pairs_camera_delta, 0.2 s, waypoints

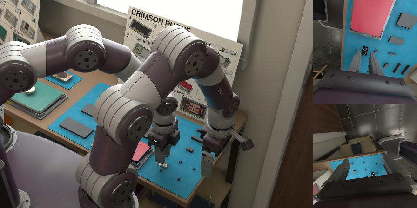R 164 159 1260, -1 74 68, -54 57 -62, 94. L 19 154 1349, -1 74 67, 49 -59 65, 26. Base. Camera 1066, 1 -74 -67

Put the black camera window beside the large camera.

R: position x=+0 y=+0 z=+0 grip=+1 | L: position x=-4 y=+3 z=+5 rotation rx=+0.0 ry=+0.1 rz=+0.0
